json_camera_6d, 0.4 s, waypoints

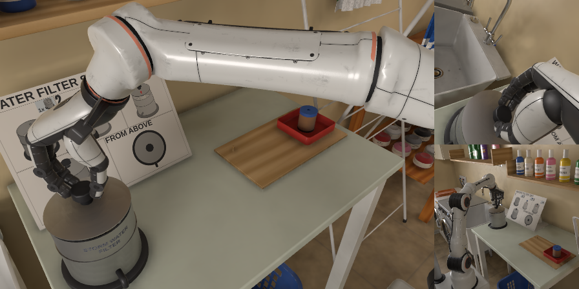R -236 73 598, 2 79 62, -96 -16 22, 31, tips 21 40 176, 34 91 178, 9 92 177, -14 60 79, -31 60 72. Camera 630, -1 -79 -62
{"arm": {"position": [-0.236, 0.073, 0.598], "rotation": [-0.272, 0.600, -0.753, -0.962, -0.155, 0.224], "gripper": 0.031, "thumb": [0.021, 0.040, 0.176], "index": [0.034, 0.091, 0.178], "middle": [0.009, 0.092, 0.177], "ring": [-0.014, 0.060, 0.079], "little": [-0.031, 0.060, 0.072]}}

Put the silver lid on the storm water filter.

{"arm": {"position": [-0.235, 0.074, 0.598], "rotation": [-0.274, 0.599, -0.752, -0.962, -0.160, 0.223], "gripper": 0.017, "thumb": [0.024, 0.067, 0.168], "index": [0.032, 0.077, 0.174], "middle": [0.008, 0.079, 0.173], "ring": [-0.014, 0.060, 0.079], "little": [-0.031, 0.060, 0.072]}}
